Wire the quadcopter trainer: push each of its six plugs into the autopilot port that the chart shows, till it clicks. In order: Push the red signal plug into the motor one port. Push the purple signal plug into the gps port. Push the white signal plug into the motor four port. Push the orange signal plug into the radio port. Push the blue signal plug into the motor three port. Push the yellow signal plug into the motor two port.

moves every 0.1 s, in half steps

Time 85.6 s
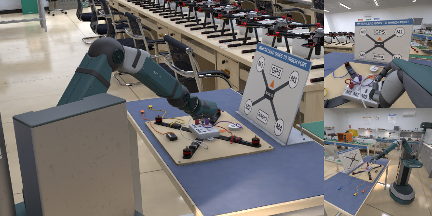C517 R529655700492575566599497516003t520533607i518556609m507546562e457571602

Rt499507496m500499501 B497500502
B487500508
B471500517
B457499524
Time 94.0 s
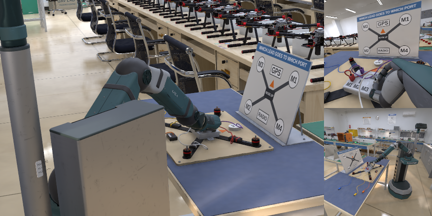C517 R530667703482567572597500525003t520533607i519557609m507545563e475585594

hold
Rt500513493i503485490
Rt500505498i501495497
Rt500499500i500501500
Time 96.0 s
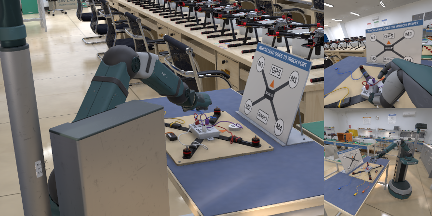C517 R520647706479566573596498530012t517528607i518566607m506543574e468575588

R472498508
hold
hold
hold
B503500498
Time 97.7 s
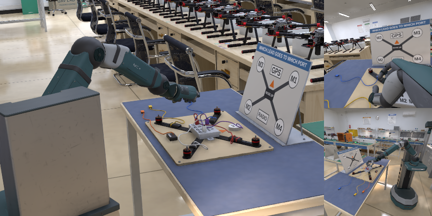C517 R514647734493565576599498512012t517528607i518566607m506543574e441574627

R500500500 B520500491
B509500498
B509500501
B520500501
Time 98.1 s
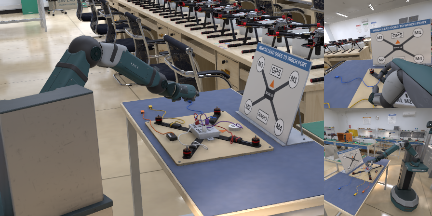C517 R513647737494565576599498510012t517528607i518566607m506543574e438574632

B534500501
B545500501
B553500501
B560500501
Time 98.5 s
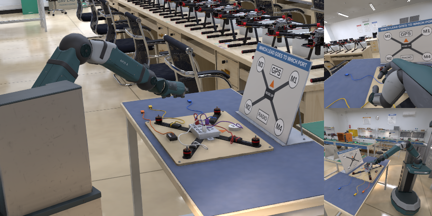C517 R502647752493565576599498511012t517528607i518566607m506543574e428574647

R498500501 B563500501
B563500501
B560500501
B554500501
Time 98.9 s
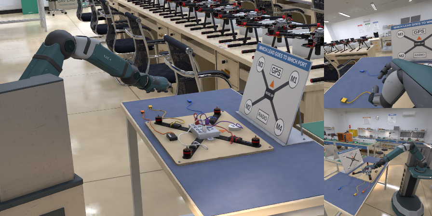C517 R486647775493565576599498511012t517528607i518566607m506543574e412574670

B545500501
B535500500
B523500500
hold
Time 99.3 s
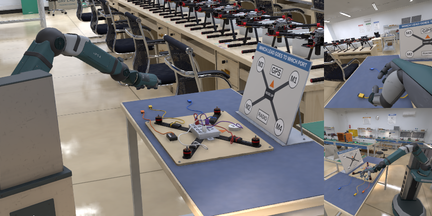C517 R477647788493565576599498511012t517528607i518566607m506543574e403574682

hold
hold
hold
hold
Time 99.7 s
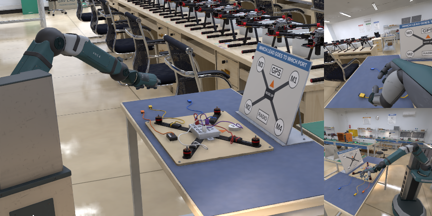C517 R477647788493565576599498511012t517528607i518566607m506543574e403574683

hold
R490532503500498500500
R477566510503498500500
R471590512503496500500
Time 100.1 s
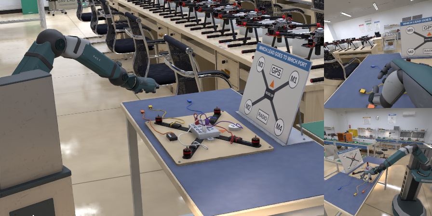C517 R475651789493565576599498512012t517528607i518566607m506543574e404577685

R468592512503496500500
R471582512503496500500
R477564510
R487536503
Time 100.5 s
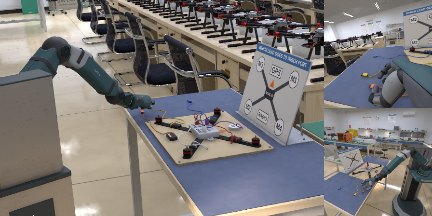C517 R469671792490563577599497515012t517528607i518566607m506543574e406584691

hold
R500500500
R500500500500500500500
R501502502
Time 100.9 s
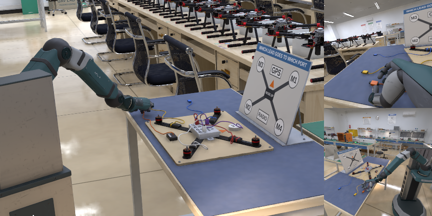C517 R468673792490563577599498515012t517528607i518566607m506543574e406585691

R507506515
R514514525
R511524519
R504526505
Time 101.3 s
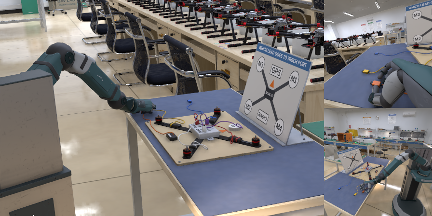C517 R470677795490563577599498515012t517528607i518566607m506543574e407589694

R500516500502500499500
hold
hold
Rt499505500i500495500
hold
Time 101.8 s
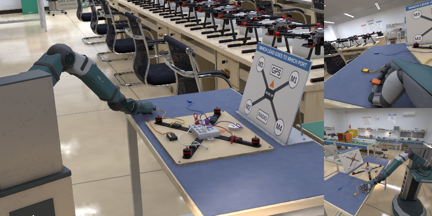C517 R470677795490563577599497515012t518528606i518566607m506543574e408590694

hold
Ri501495500
Rt499502500i500495500
Rt499502500
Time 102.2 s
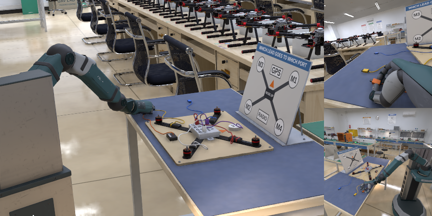C517 R470677795490563577599497515004t518532607i518559608m506543574e408590694

Rt499501500i500499500
Rt500502498i501497498
Rt500505497i501494497m500500497
Rt500507496i501492496
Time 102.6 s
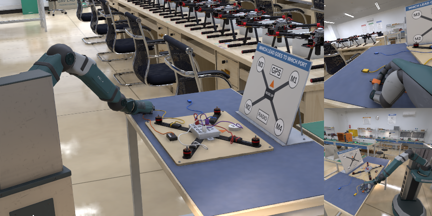C517 R470677795490563577599497515003t518533606i519558608m506543573e408590694

R499506498m500500497
Rt500507497m500500497
Rm500500497
Rm500500497
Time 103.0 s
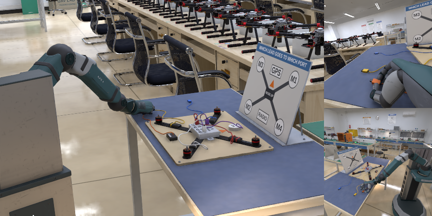C517 R470677795490563577599497515003t518533606i518558608m506544570e408590694

Rm500500497
Rt500509496i502490495m500500497
R500500500t501514493i503485492m500500497
R502492499t501517491i503483490m500500497
R503480495i504483489
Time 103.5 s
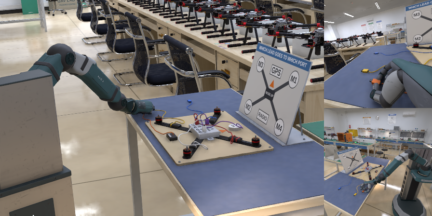C517 R470677795490563577599497515002t518533606i519558608m506544565e408590694

R504470489497500500500t501514492i503486491m500501498
R507452481485496497500t500510495i501490494m500501498
R512436468472492495500t500508496i502491496
R518422453465488493500t500509495i502490495
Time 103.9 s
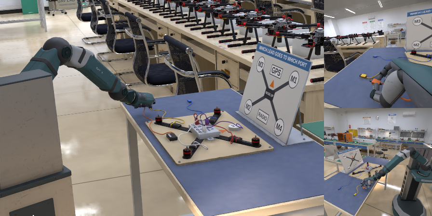C517 R472669792490569572599497517003t518533607i518557608m506545563e406582689

R522418442462486493500
R525418434464486491500t501511494i502489493
R528422428467486492500t501513493i502487492
R531426429468486490500t501515492i503486491
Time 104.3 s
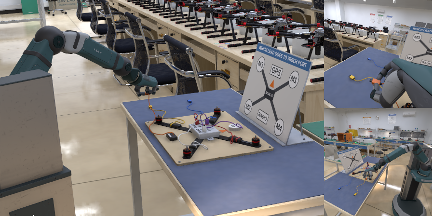C517 R477651776489587548596497528003t518534606i520557609m506545563e403572679

R533428427468484490500t502516491i502484490
R536432425468482490500t502518489i498483488
R539434425468478488500
R543440427466470485500t503518489
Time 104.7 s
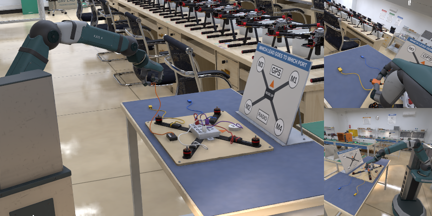C517 R484636759491596525591497542003t517534607i519557609m506545563e402566671

R545448430463464481500t503516491i503484490
R544464444465460477500t503517490i503483489
R542478459468456475500t502516491i503484490
R539490469469456473500t502517490i504484489
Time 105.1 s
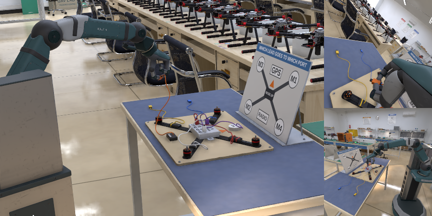C517 R494628746504600499574498567003t518533607i518557609m506545563e405566668

R537498479473456471500t502518489i504483488
R537502482474456467500
R537504484477456464500
R538510486479460460500
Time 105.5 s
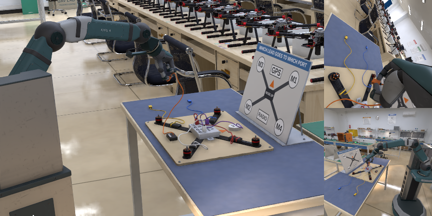C517 R502628742526595486551498586003t519533607i518557609m506545563e407567668

R539514487482462457500
R539518490484466453500
R540522492485470452500t501516491i503484490
R536524496488478458500t501515492i503486491
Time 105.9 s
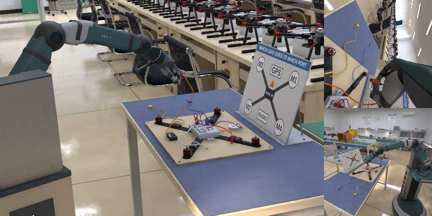C517 R513631739563576486523499597003t519533607i518557609m506545563e407567667

R527522498493484467500t501516491i503484490
R514512498497492481500t501513493i502487492
R504504499499498493500t500508496i501491495m500501499
hold
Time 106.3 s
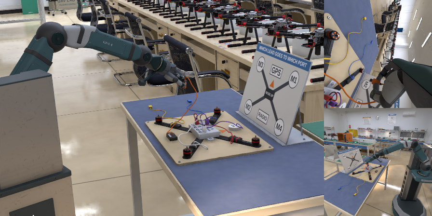C517 R517633739575565489515499599003t518533607i518557609m506545562e408568667

hold
hold
hold
hold
B503500498
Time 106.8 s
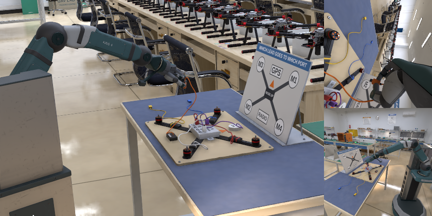C517 R517634739575565489515499599003t518533607i518557609m506546562e408568667

B508500494
B514500488
B520500483
B527499477
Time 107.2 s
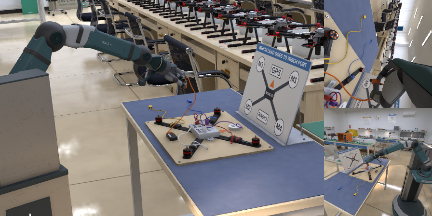C517 R517633739575565487518499598003t518533607i518557609m506546562e406568670

R500500500 B533499472
B539499469
B544499465
R500500500 B549498459
